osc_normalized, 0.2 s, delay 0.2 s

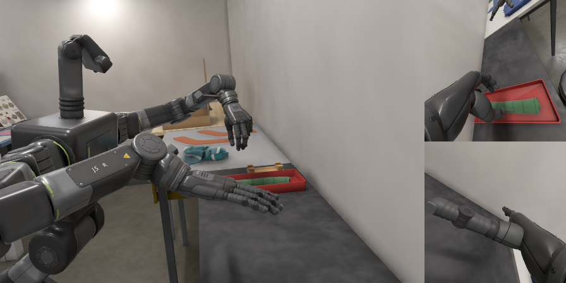R 503 -260 942, 30 1 -95, 95 1 30, 96, tips 122 2 29, 26 144 97, 5 145 109, -17 138 105, -40 123 85. L 480 230 981, 0 1 -100, -50 86 0, 46, tips 15 -17 124, 24 -78 125, 7 -77 125, -10 -40 66, -22 -40 59. Base. Camera 571 -887 1269, -15 96 -24, 99 13 -9

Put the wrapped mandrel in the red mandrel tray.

done
